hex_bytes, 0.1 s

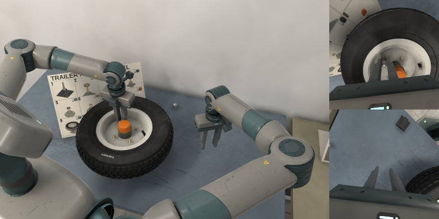R 182 929 701, 0 100 0, -98 -1 -22, 39. L -178 929 831, 1 100 1, 91 0 -41, 18. Base. Camera 1086, 0 72 69, 100 -1 0

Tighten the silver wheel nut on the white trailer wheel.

800800800800800800B11800800800800800800FFB800800800
